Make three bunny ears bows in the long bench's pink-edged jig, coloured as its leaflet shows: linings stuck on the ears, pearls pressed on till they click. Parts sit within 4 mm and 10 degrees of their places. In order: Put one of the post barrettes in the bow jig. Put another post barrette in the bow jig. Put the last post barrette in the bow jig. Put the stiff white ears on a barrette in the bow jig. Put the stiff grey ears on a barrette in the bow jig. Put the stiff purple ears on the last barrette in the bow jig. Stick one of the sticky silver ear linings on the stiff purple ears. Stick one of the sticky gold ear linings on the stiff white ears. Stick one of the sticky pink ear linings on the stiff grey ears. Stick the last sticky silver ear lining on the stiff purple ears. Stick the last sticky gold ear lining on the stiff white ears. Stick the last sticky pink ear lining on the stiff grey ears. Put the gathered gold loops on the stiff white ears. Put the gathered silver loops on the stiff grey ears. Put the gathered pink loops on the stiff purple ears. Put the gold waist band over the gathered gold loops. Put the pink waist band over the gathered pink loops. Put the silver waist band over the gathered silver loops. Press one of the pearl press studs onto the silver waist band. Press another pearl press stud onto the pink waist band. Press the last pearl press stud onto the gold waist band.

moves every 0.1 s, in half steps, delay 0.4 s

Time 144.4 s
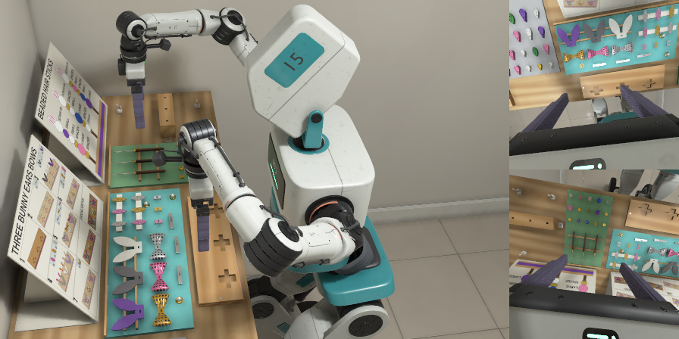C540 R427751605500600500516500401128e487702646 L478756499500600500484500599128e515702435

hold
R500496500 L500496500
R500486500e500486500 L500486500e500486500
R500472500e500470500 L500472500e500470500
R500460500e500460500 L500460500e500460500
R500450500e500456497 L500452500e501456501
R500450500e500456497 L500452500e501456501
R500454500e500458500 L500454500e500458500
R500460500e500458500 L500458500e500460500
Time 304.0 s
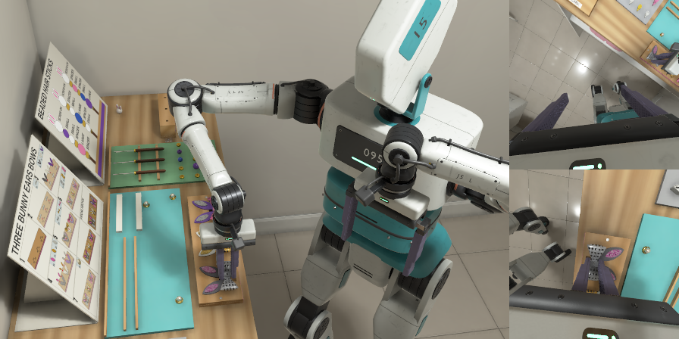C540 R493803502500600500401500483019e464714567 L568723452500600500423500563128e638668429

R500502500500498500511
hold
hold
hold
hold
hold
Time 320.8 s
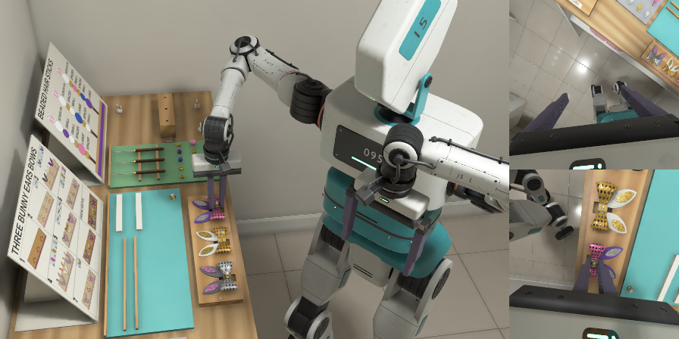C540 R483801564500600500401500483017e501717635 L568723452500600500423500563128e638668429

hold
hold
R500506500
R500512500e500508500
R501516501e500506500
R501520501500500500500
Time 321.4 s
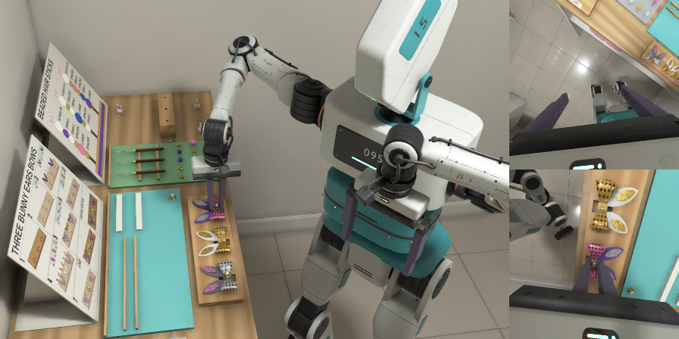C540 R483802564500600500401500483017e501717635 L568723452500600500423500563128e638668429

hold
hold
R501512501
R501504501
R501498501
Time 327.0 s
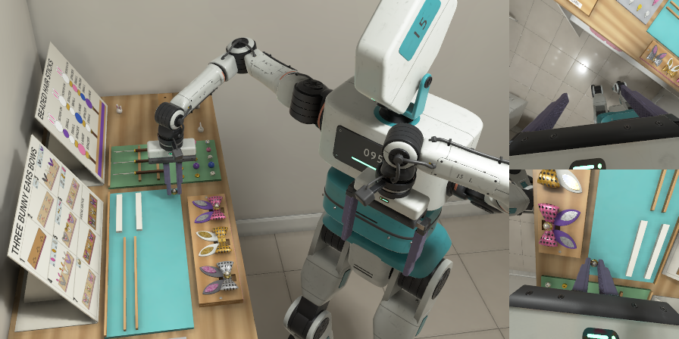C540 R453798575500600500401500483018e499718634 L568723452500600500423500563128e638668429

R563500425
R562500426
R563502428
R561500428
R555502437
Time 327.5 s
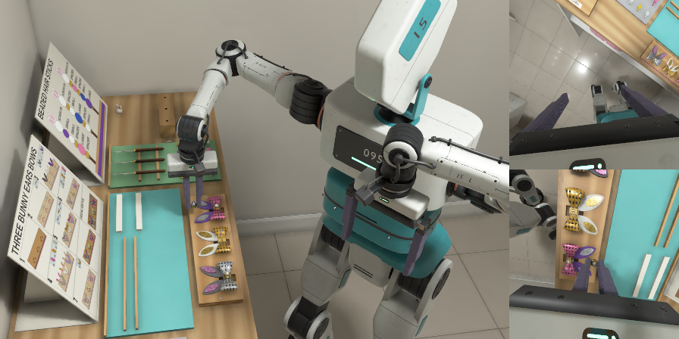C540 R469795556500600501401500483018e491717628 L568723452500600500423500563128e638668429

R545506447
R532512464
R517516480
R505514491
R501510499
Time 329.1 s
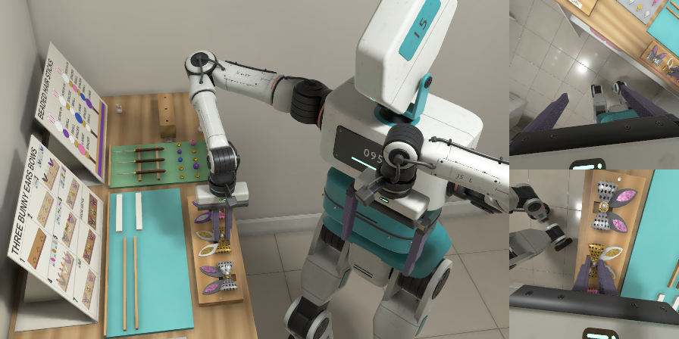C540 R488801533500600500401500483018e472713604 L568723452500600500423500563128e638668429

R500506500
R500512500
R500516500
R499520501
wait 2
R501512501
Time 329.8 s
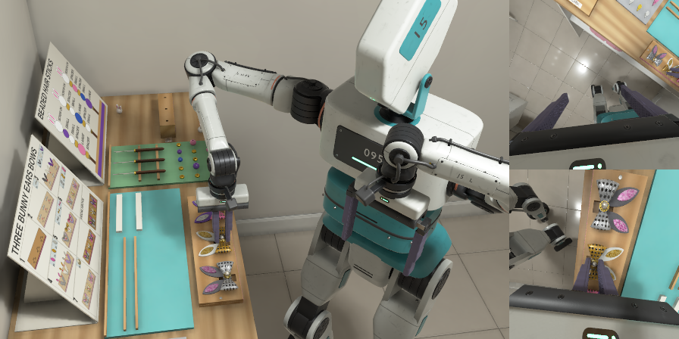C540 R489802533500600500401500483018e472714603 L568723452500600500423500563128e638668429

R501506501
R501498501
R501494501
R501494501
R500496500
hold
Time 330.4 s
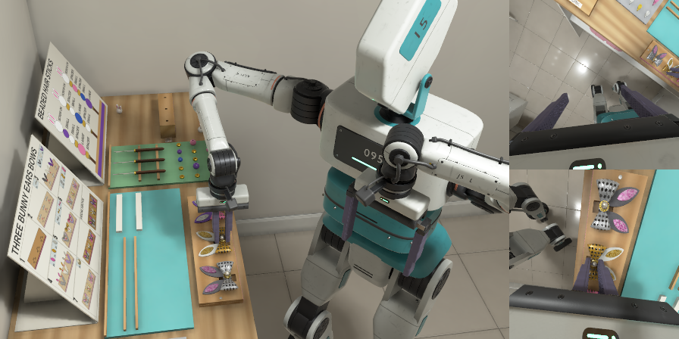C540 R488802533500600500401500483018e472714603 L568723452500600500423500563128e638668429

hold
R500502500
R500506500500500500511
R500506500
hold
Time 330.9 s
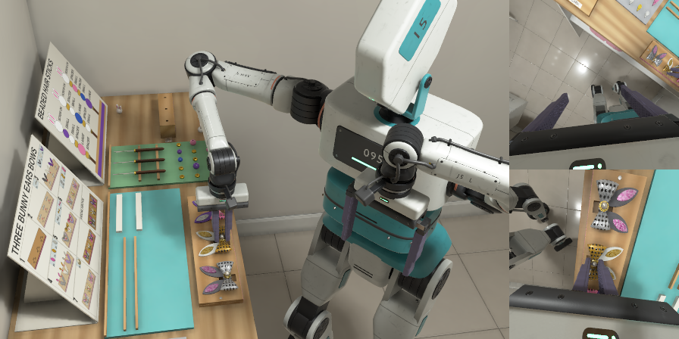C540 R488801533500600500401500483018e472714604 L568723452500600500423500563128e638668429

hold
hold
hold
hold
hold
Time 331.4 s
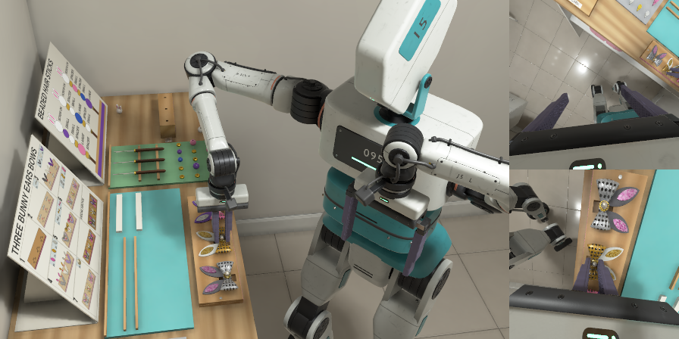C540 R488802533500600500401500483018e472714603 L568723452500600500423500563128e638668429

R500482500
R500460500500500500531
R500440500
R501430501
R500432500
R500440500
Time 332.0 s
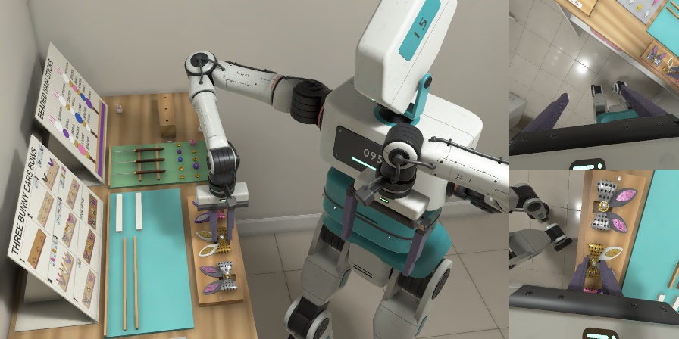C540 R488799533500600500401500483029e472714604 L567723452500600500423500563128e638668429

R500456500
R500474500
R500490500
hold
hold
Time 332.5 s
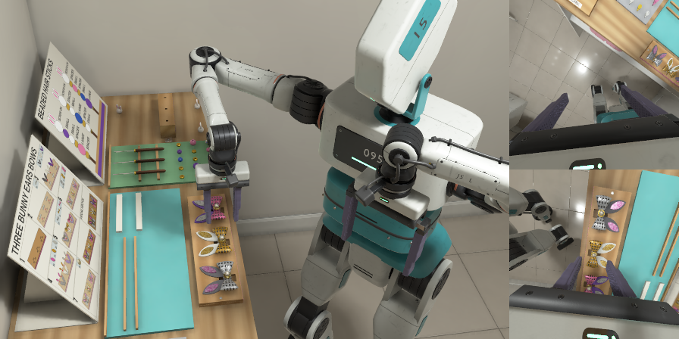C540 R488782533500600500401500483060e474711607 L568723452500600500423500563128e638668429

R500500500
hold
hold
hold
hold
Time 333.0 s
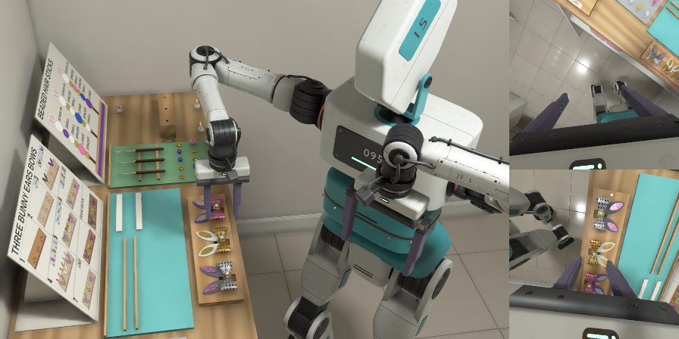C540 R489780533500600500401500483060e474711607 L568723452500600500423500563128e638668429

hold
hold
hold
hold
hold
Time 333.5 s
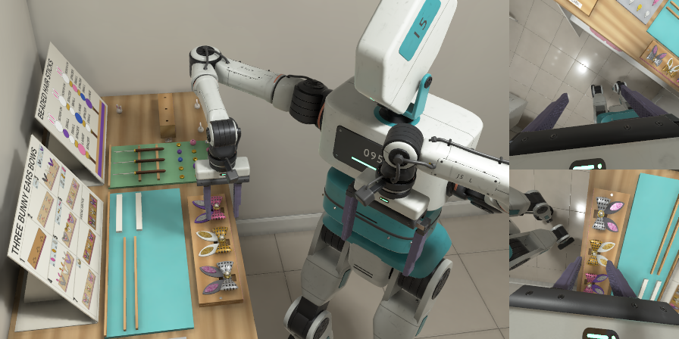C540 R489780533500600500401500483060e474711607 L568723452500600500423500563128e638668429

done
